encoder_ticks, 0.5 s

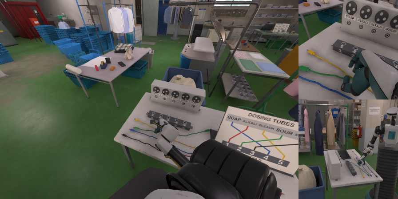R joints -25 19 125 -11 -63 79, 350 -327 878, 36 24 -90, 57 -82 1, 14, tips 17 26 107, 18 67 108, 6 44 74, -10 40 66, -21 39 60. Torso joints 408. Base. Head -36 42. Camera 61 -53 1517, 60 -43 -67, -59 -81 0
1762,2261,3474,1926,1330,2950,14,17,26,107,18,67,108,6,44,74,-10,40,66,-21,39,60,408,0,0,2048,1639,2526

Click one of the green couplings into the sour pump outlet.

1774,2245,3471,1921,1323,2933,14,17,26,106,17,67,108,6,43,74,-10,40,66,-21,39,60,408,24,20,2014,1639,2526
